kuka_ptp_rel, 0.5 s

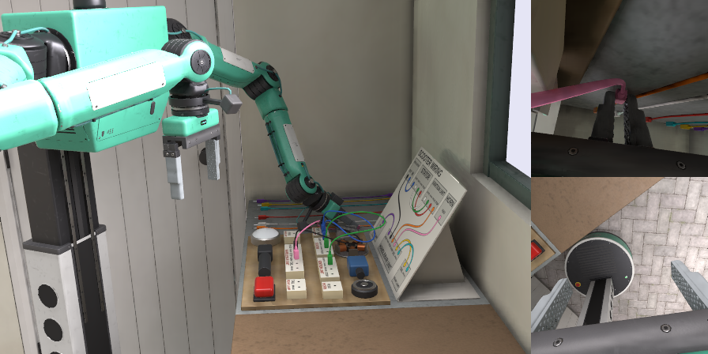R joints 77 57 -73 126 -92 99 -112, 456 -243 376, 0 0 -100, 1 -100 0, 110. L joints 32 68 -90 93 -11 -55 -50, 467 580 6, 59 49 -64, -64 77 0, 11. Torso joints 877. Base. Camera 1026 -1109 671, -43 86 -27, 90 43 -5

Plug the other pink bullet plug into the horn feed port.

R: PTP_REL {A1 -0.02, A2 0.08, A3 0.01, A4 0.07, A5 0.00, A6 -0.03, A7 -0.01}
L: PTP_REL {A1 1.03, A2 2.47, A3 0.47, A4 4.31, A5 2.58, A6 -0.69, A7 -2.27}
L: GRIP(0.0)
